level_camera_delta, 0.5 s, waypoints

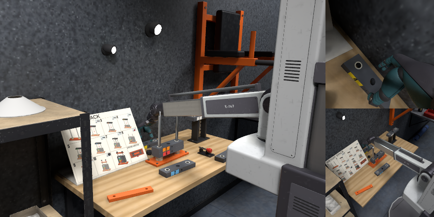R -96 531 1568, 12 99 13, -79 2 61, 78, tips 15 1 122, 24 94 122, 6 94 123, -8 32 78, -18 32 70. Base. Camera 586, 0 21 98, 100 -2 0

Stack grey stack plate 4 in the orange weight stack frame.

R501539500500499500500t500499500i500500500m500501499r500500499l500500500 B500500500
